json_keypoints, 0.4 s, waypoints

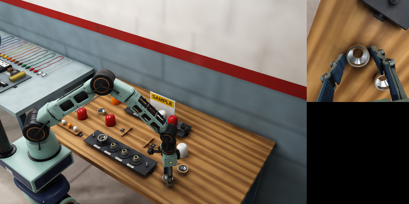R 342 -475 31, 0 0 -100, 71 71 0, 61. Base. Camera -475 -1001 1190, 65 48 -59, 59 -81 -1
{"arm": {"points": [342.3, -474.9, 151.2, 313.8, -503.6, 31.2, 371.1, -446.0, 31.2]}, "base": [0.0, 0.0, 0.000]}

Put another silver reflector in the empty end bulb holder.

{"arm": {"points": [342.1, -474.2, 157.8, 318.7, -498.2, 37.7, 366.2, -450.4, 37.8]}, "base": [-0.2, 0.7, 0.000]}
